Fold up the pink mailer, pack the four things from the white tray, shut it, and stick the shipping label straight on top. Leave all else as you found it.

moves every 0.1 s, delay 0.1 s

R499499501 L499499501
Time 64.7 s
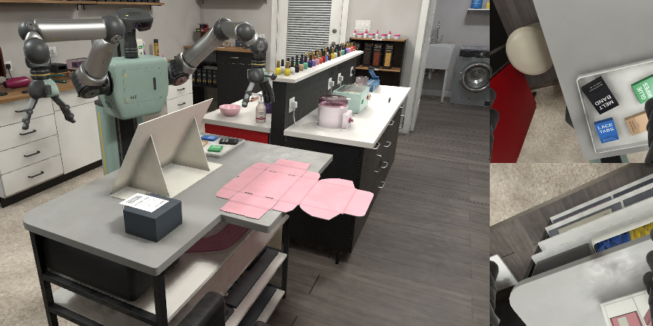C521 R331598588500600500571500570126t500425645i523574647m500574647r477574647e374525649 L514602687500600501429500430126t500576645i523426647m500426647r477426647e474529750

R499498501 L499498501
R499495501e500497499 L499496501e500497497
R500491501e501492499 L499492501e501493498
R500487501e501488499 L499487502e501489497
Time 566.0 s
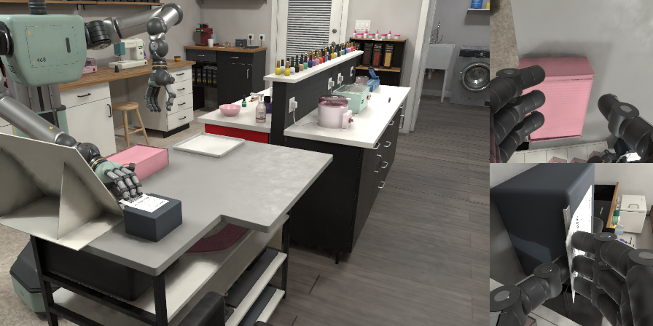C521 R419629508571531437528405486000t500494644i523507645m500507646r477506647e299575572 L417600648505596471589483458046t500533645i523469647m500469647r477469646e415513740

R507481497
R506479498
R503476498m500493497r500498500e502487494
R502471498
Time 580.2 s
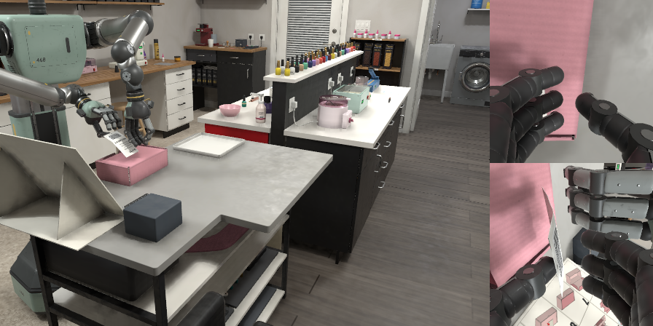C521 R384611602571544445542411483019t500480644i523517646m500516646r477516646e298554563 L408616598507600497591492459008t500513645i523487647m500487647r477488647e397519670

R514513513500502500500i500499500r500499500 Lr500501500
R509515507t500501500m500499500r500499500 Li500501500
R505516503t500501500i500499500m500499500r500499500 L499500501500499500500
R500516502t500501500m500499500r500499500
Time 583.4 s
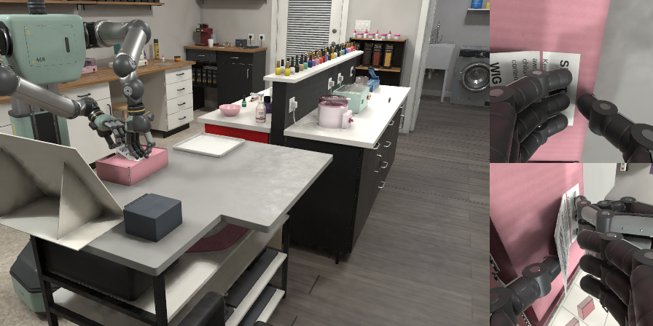C521 R387624606568544442541411481015t500483646i523514647m500515646r477514647e307561571 L408631596507600496591492460005t500514645i523491645m500491645r477491645e395530666

R500500500 Lt500499501i500495503m500496503r500496503
L499512502t500498501m500495503r500495503
Rt500502499 L499505502i500494504
L497499503m500494503r500494503
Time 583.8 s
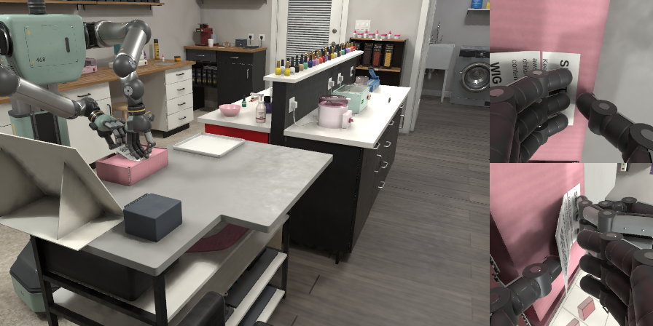C521 R387624605568544442542411481013t500484645i523514647m500515646r477514647e307561571 L408631596507600497591492460005t500513645i523491646m500490646r477490646e395529666

Rt500501499 L494493505i500494503
L490491506i500494502m500495502r500495502
L490494506t500501500i500498500m500500499r500500499
L491502505i500502499m500502499r500502499
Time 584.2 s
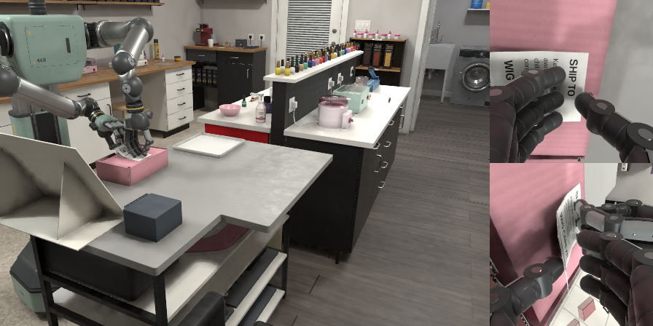C521 R387624605568544442541411481012t500485644i523514647m500515646r477514647e307561570 L405629598507600497591493459009t500512645i523485648m500486648r477486648e396527668

L495509503i500503498m500503498r500503498
L499512501m500502499r500502499
Rt500499500 L500512501
L500514501
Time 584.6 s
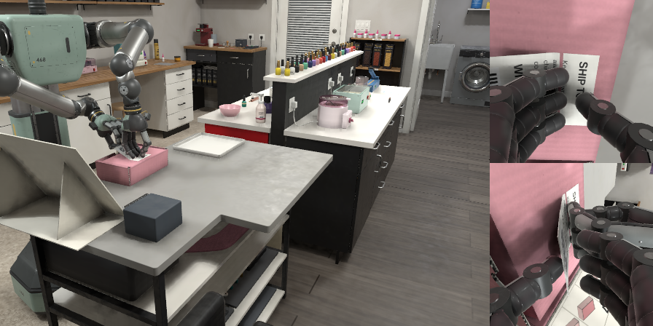C521 R387624605568544442541411481013t500484645i523514647m500515646r477514647e307561571 L404631598507600497591492460007t500513645i523489646m500489646r477489646e396529668

L501516501i500500501m500500501
L501517501r500500501
Rt500501500
hold
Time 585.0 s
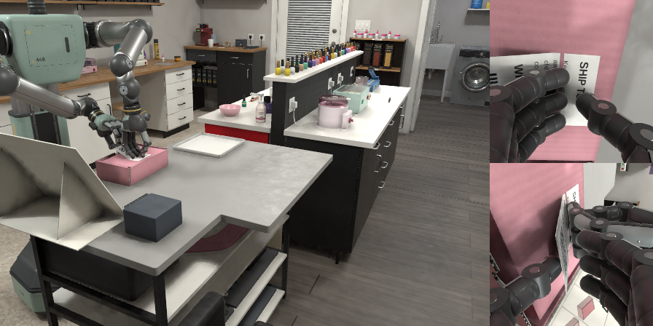C521 R386624606568544442541411481014t500483645i523514647m500515646r477514647e307561571 L404631598507600497591492460007t500513645i523489646m500489646r477489646e396529668

hold
Lt500499500i500499502
Lm500499502r500499502
R502500499t500501500
R502500498
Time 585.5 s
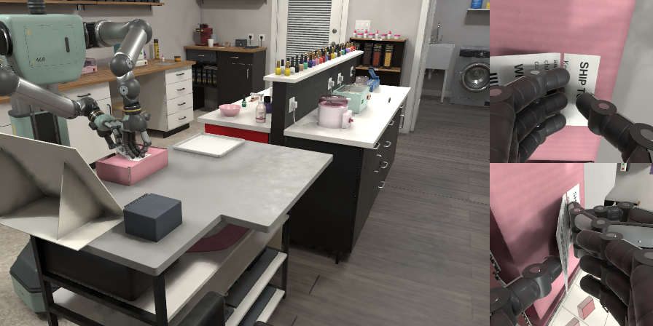C521 R387624606568544442541411481013t500484645i523514647m500515646r477514647e307561570 L404631598507600497591492460007t500514645i523490646m500489646r477489646e396529667

Li500498503
hold
hold
R499501500 Lm500498503r500498502
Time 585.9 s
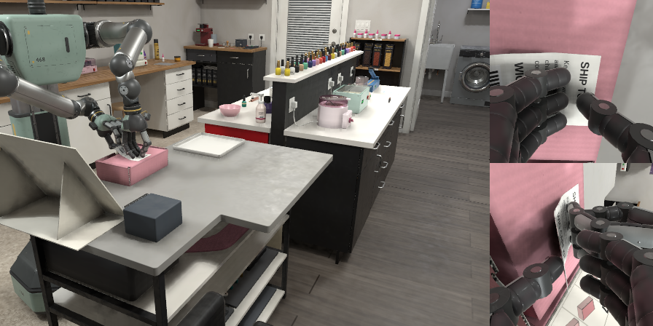C521 R387624605568544442541411481013t500484645i523514647m500515646r477514647e306561570 L404631598507600497591493460006t500514645i523490646m500490646r477490646e396529667

R496502501 Li500497503
R494502502 Lm500497502r500497502
R492501503 Lt500498499i500496502
R490499504 Lm500496502r500496502
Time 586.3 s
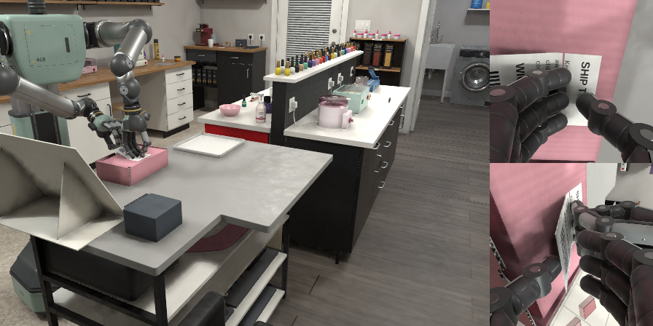C521 R385625606568544442541411481015t500482646i523514647m500515646r477514647e308560571 L404631598506600497591493460005t500513645i523490646m500490646r477490646e396529667

R488498505 Li500495503m500496503r500496502
R489498505t500504497 Lt500499500m500496503
Lt500500501m500496503r500496502
Rt500501499 Li500495503
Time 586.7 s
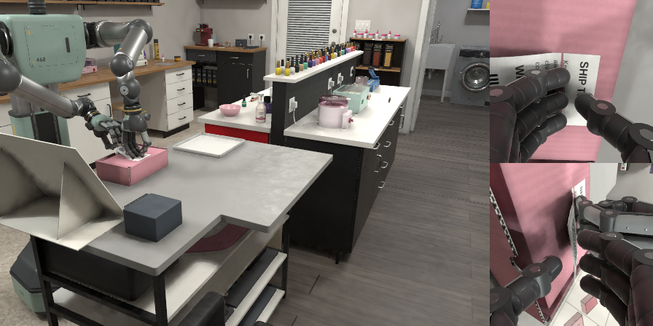C521 R381624608569544442541411481013t500484645i523514647m500515646r477514647e309558571 L404631598506600497591493460004t500512645i523490646m500490646r477491646e396529667

Lt500501500m500494503r500494503
hold
Li500494503m500494503r500494503
Li500493504r500493503
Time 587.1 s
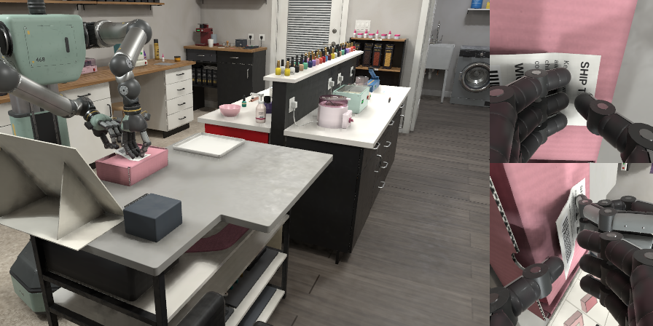C521 R382624607568544442541411481013t500484645i523514647m500515646r477514647e308558571 L404631598506600497591493460005t500513645i523490646m500490646r477490646e396529667

R502501499 Lm500493503
hold
Li500493504r500493503
Lm500493503
Li500492504r500493503
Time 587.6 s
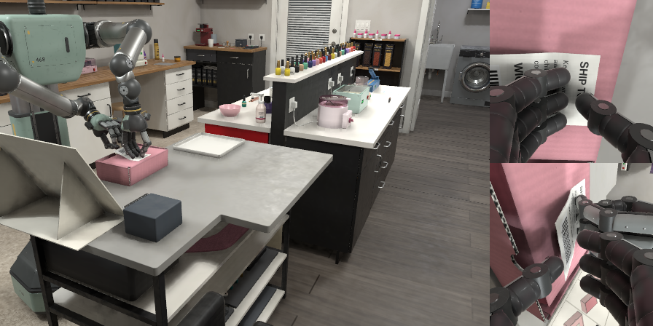C521 R382624607568544442541411481013t500484645i523514647m500515646r477514647e308558571 L404631598506600497591493460006t500513645i523490646m500490646r477490646e396529667

R495495492t500496500i500504500m500503500r500504500 L501517502m500492503r500492503
R486485478t500493500i500508500m500507500r500508500 L500517502
R478478467t500490500i500510500m500510500r500511500 L498517503m500492504
R476477464t500488500i500512500m500512500r500512500 L497516504i500492504
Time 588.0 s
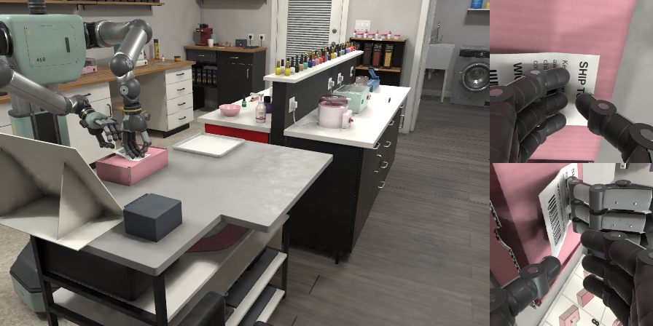C521 R375617597568544442541411481027t500477645i523522647m500522646r477522647e301551564 L404631598507600497591493460005t500513645i523490646m500490646r477490646e396529667

R481480470499497502500t500488500i500511500m500511500r500511500 L496515504
R489485481496492504500 L496513504
R494489490494489506500t500495500 L496509504i500490504m500490504r500490503
R497492494493487508500 L497504504i500489504m500489504r500490504
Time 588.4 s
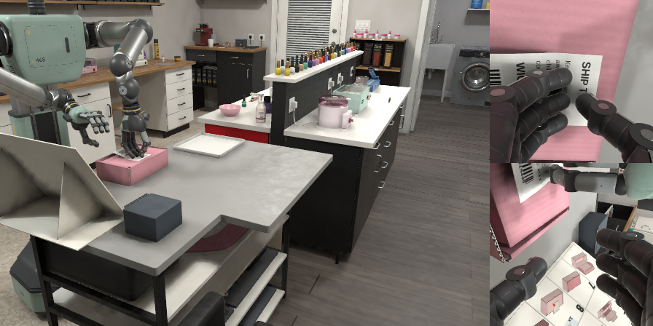C521 R371611589572546448549413492045t500468645i523531647m500531646r477531647e287543556 L403631598507600497591492460004t500513645i523491646m500491646r477489646e397529668

R496494495492486509500 L496498504i500488504m500488504r500490504
R494494496492486508500 L495494504i500489504
R493494496493486508500 L494493504
R492496495493488508500 L492495505i500502499m500503499r500503498
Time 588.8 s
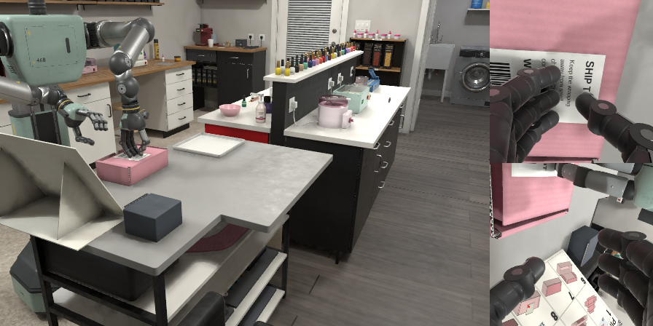C521 R369609588575550457559420510046t500467645i523531647m500531646r477531647e265554552 L402629599507600497591493459015t500513645i523480650m500480650r477481650e397527669

R490497492493489509500e458532507 L490499506i500507497m500507497r500507497
R491497492493488510500e475518505 L493507505i500508496m500508497r500507497
R488499491493488511500e486502501 L497514504e498507496
R487498490492488512500 L498514503i500503499
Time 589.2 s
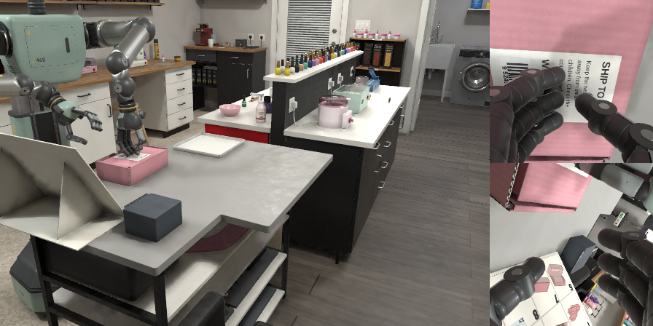C521 R364608584574557464567432529046t500467645i523531647m500531646r477531647e252562554 L399631600507600497591493460007t500513644i523488646m500488646r477488646e398527670

R485498490492488513500 L498512502
R485499489493489514500
R485499488494489514500
R483499487494489515500 L500502501t500499500
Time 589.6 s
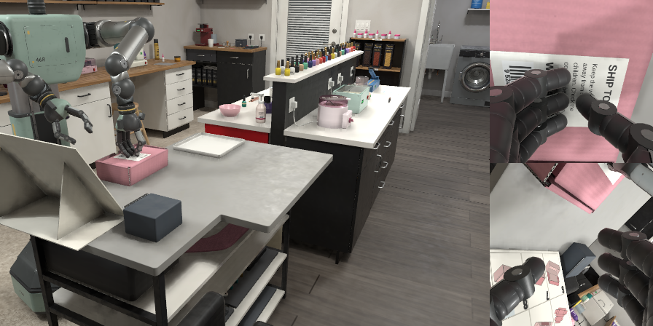C521 R357607579568567470572449548046t500467645i523531647m500531646r477531647e250555552 L398631600507600497591492460005t500513644i523490645m500490645r477490645e398528670

R482498487494490515500 L499493502t500496498i500500501m500500501r500501500
R481495488494490515500 L494491504t500495498m500501500
R478493490495490515500 L488493507t500501500i500499500m500499500r500499500
R476492491496491516500e502476498 L489504508i500499500
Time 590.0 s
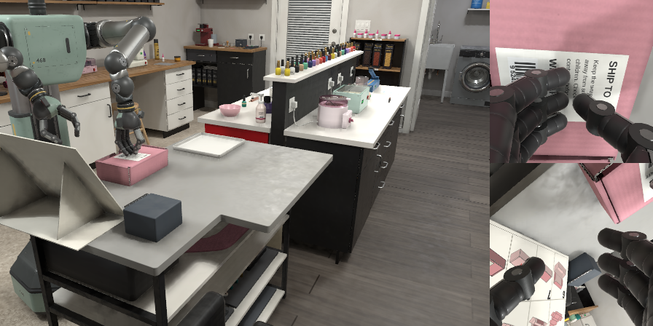C521 R348606573556579474572470562046t500467645i523531647m500531646r477531647e248548551 L396629601507600497591493459002t500510643i523490646m500490646r477490646e399526671

R476492491496491517500e503470496 L494512505t500503502r500498501
R476490490497492517500e503466498 L498514502
R474490491498492518500e502467500 L499511501m500499501e498507496
R473489492500493518500e502468501 L499512501
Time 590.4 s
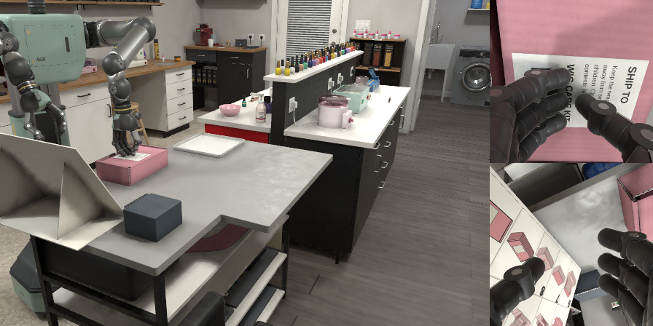C521 R336602570538590477568490572046t500467645i523531647m500531646r477531647e248534550 L394631602507600497591492460005t500513644i523490645m500490645r477490645e399527671

R473488493501494517500e501466503 L499511501i500498502m500498502
R483491496501496512500e502476502 L499502502r500498502
R495496499e503491501 L498493502i500497502m500497502r500497502
L494491504i500496502m500496502
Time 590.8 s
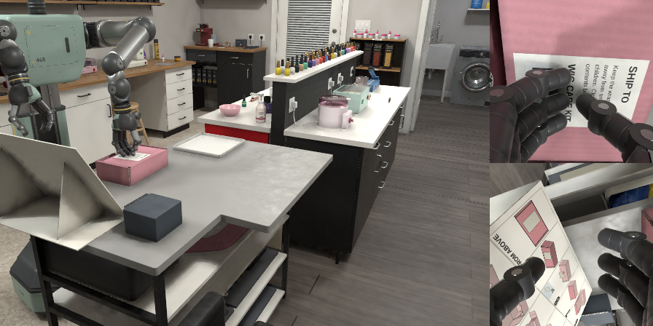C521 R328599567524595480565500576046t500467645i523531647m500531646r477531647e248524551 L394631602507600497591493459006t500513645i523489647m500489647r477489647e399527671

L489493506i500499500m500499500r500499500
L489503507
L494513505r500501499
L498515502
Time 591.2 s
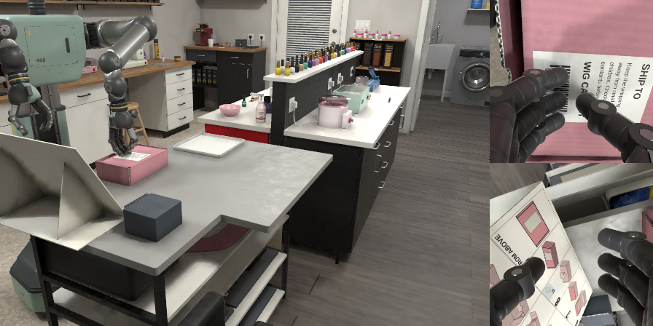C521 R328599568524595480565500576046t500467645i523531647m500531646r477531647e248524551 L390631604507600497591493459006t500513645i523489646m500489646r477489646e399527672

L500512501
L500512502
L500511502r500499501
L500503502
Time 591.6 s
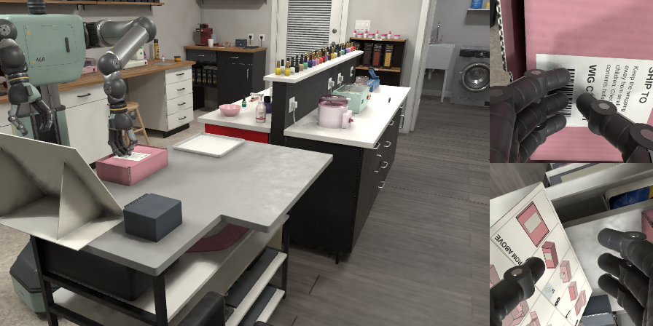C521 R328599568524595480565500576046t500467645i523531647m500531646r477531647e248524551 L390631604507600497591492460006t500514645i523490646m500490646r477489646e399527671

L499494502t500499500
L495491504i500498502m500498502
L490493506i500499501m500499501
L491503506
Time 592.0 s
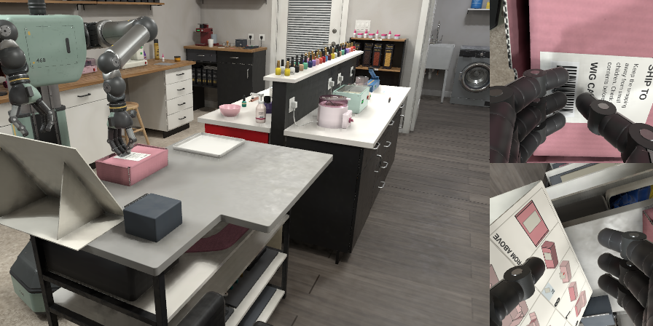C521 R328599568524595480565500576046t500467645i523531647m500531646r477531647e248524551 L387629605507600497591493459007t500513645i523488647m500488647r477489647e400526672

L495512504i500501499m500501499
L498514502
L499512501
L500512501
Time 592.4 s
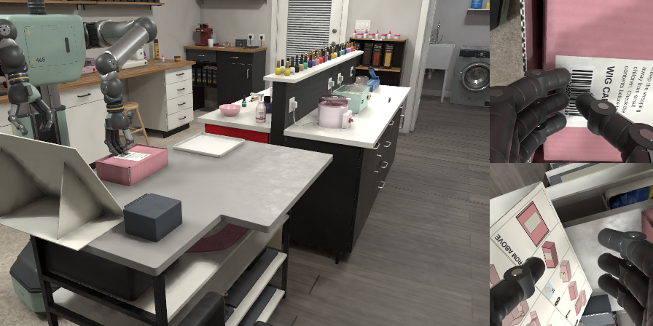C521 R328599568524595480565500576046t500467645i523531647m500531646r477531647e248524551 L386631606507600497591492460005t500513645i523490646m500490646r477490646e400527672

L500511501i500498501m500498501
L500503502
L500492502i500497502
L501480502m500497502r500498502e500485503
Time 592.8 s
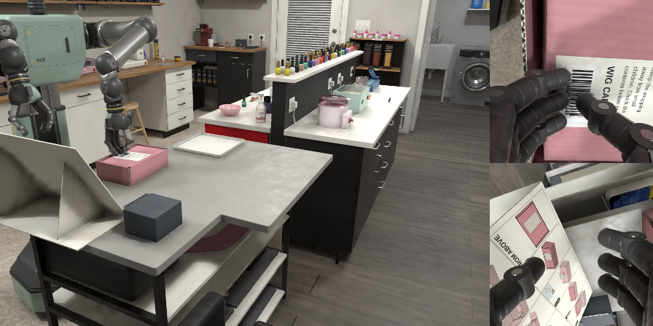C521 R328599567523595480565500576046t500467645i523531647m500531646r477531647e248524551 L386631606507600497591493459006t500513645i523489646m500489646r477489646e400527672

R499498503 L504469502i500499500m500499500r500499500
L512465506500500501500i500501500
L521464509501501502500r500501499
L526465511501501502500i500501500
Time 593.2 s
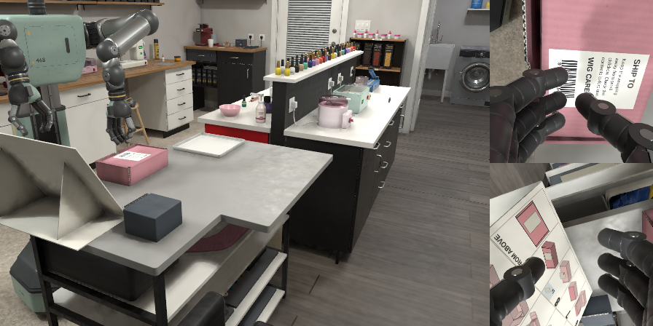C521 R328599568524595480565500576046t500467645i523531647m500531646r477531647e248524551 L392617608506600498591494459007t500513645i523488647m500488646r477488647e402518677

L525467510501500502500e500473512
L516478507e497478506
L505490503e497491500
hold
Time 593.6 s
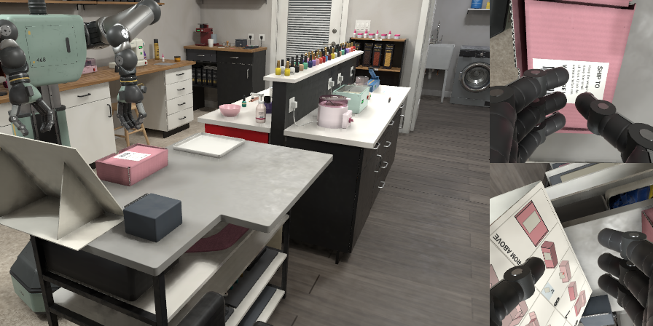C521 R328599568524595480565500576046t500467645i523531647m500531646r477531647e248524551 L399607610504600498591496459007t500513645i523489647m500488646r477489646e402510681

hold
hold
hold
R499499502 L500500502
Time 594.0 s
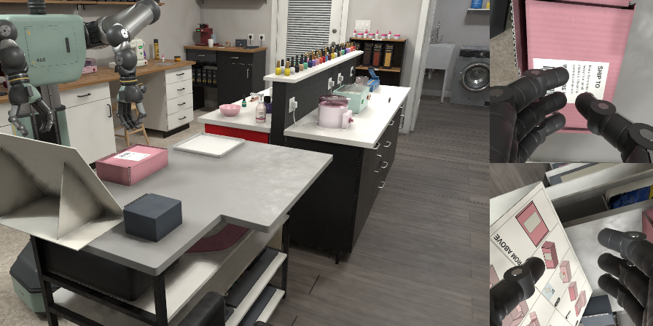C521 R328599568524595480565500576046t500467645i523531647m500531646r477531647e248524551 L399607610504600499591496459007t500513645i523489647m500488646r477489646e402510681

R498498503 L500500502
R498497503 L500500502
R499498503
R500499502
